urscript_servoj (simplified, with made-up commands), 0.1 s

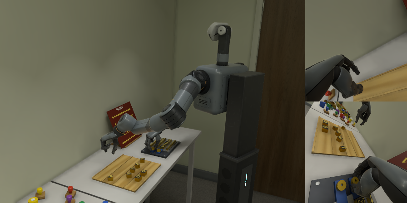R joints 74 14 -119 85 14 -19 79, 404 177 839, -1 1 -100, 34 94 1, 16, tips 15 30 123, 25 63 124, 6 61 123, -13 40 63. L joints -44 63 5 118 14 -45 73, 366 529 934, 3 1 -100, -79 -61 -4, 16, tips 16 -24 123, 25 -68 125, 6 -44 75, -13 -40 66. Torso joints 788. Base. Camera -854 1256 1613, 73 -62 -27, -64 -77 2
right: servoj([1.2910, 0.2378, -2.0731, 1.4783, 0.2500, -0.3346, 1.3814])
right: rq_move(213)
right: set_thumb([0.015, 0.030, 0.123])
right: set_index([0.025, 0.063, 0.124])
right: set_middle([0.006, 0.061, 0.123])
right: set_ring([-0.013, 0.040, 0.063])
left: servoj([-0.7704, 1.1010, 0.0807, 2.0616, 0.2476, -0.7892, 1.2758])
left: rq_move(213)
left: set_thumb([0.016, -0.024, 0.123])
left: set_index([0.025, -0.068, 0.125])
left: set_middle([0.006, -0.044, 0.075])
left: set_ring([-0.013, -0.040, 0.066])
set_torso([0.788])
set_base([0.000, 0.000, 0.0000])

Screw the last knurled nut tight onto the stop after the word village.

right: servoj([1.1299, 0.2167, -1.9388, 1.5441, 0.2157, -0.8191, 1.6169])
right: rq_move(254)
right: set_thumb([0.019, 0.041, 0.120])
right: set_index([0.025, 0.058, 0.123])
right: set_middle([0.006, 0.058, 0.122])
right: set_ring([-0.013, 0.040, 0.061])
left: servoj([-0.7718, 1.1014, 0.0821, 2.0618, 0.2482, -0.7888, 1.2757])
left: rq_move(212)
left: set_index([0.025, -0.069, 0.125])
left: set_middle([0.006, -0.044, 0.074])
set_base([0.000, 0.000, 0.0003])
